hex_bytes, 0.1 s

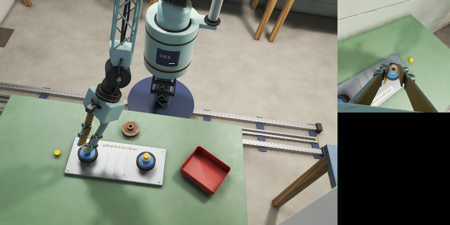R -211 1053 562, -35 86 -36, -71 0 71, 32. Camera 1171, 9 82 57, 99 -11 0

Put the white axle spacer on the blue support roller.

7F07FF81C800800800DE9
